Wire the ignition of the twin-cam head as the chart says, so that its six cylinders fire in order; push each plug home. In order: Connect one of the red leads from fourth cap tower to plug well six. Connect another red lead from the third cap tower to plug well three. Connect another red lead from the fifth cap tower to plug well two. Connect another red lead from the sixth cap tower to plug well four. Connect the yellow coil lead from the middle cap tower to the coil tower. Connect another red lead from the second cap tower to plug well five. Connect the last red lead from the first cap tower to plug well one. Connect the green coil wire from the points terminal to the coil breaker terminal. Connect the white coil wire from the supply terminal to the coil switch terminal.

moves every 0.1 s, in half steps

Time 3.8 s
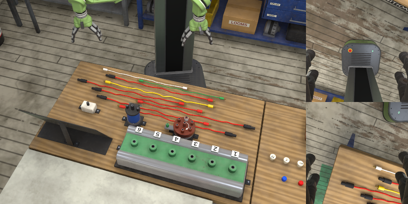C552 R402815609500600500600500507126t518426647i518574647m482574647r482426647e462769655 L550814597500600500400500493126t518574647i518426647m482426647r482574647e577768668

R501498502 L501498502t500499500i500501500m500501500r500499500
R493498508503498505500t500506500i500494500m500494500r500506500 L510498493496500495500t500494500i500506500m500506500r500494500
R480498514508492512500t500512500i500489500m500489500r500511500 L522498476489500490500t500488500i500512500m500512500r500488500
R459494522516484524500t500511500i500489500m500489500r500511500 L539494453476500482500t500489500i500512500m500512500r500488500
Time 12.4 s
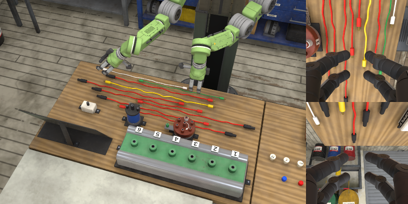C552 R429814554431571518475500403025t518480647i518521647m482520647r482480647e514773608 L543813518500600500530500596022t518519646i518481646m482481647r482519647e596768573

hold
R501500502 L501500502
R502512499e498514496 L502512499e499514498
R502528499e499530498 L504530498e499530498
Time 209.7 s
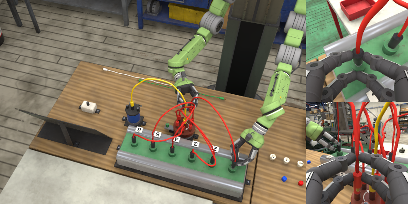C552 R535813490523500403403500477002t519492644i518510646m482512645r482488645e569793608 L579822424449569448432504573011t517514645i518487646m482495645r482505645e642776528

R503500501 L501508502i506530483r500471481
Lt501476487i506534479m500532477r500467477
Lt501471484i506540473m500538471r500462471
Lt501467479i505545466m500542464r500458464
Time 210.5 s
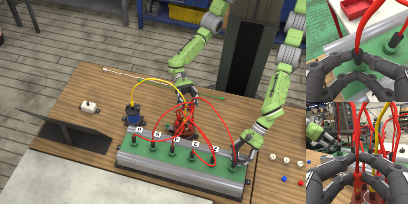C552 R535813490523500403403500477002t519492644i518510646m482512645r482488645e569793608 L579823425449568448432504573009t517512644i518487645m482496644r482504645e642776528

L506518508t501482491i503529485m500527483r500473483
Lt500501500i500501500m500500501r500500501
Rt499528482i500458469r500543469 Lt500502500i500499500m500499500r500501500
L503516505t500502501i500499500m500499500r500501500
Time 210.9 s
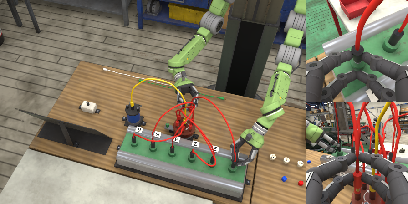C552 R535813490523500403403500477002t519492644i518510646m482512645r482488645e569793608 L580825426449568448432505573011t517513644i518486646m482494646r482507646e643777529

Lt500503501i500498500m500499499r500501499
Lt500504500i500496500m500498499r500502499
Lt500504500i500496500m500498499r500502499
Lm500496500r500504500
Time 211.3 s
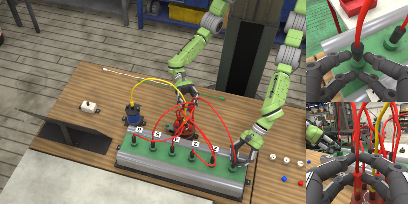C552 R535813490523500403403500477002t519492644i518510646m482512645r482488645e569793608 L580826425449569448432504573019t517518644i518483646m482492645r482508645e643777529

Rr500543470 Lt501502501m500490501r500510501
Lt501500501
L502490499t501500501m500492501r500507501
Ri500459469 L499476498t500500501i500499501m500496501r500504501
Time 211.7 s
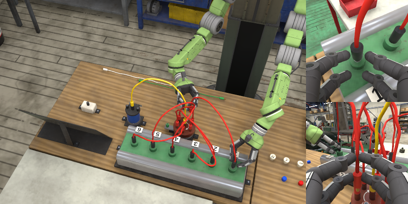C552 R535813490523500403403500477002t519492644i518510646m482512645r482488645e569793608 L580825425449569448432504573022t518519646i518481646m482483646r482517646e643777529

L498466496t500500501
L499466498
L500474500
Rr500542470
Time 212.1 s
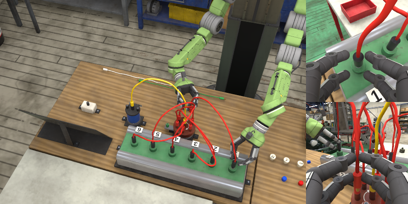C552 R535813490523500403403500477002t519492644i518510646m482512645r482488645e569793608 L579819424449568448432505573023t518519646i518480647m482481647r482519647e642775528

hold
Lt500499500i500502500m500501500r500499500
Lt500495500i500506500m500505500r500495500
hold
Lt500495500i500506500m500505500r500495500
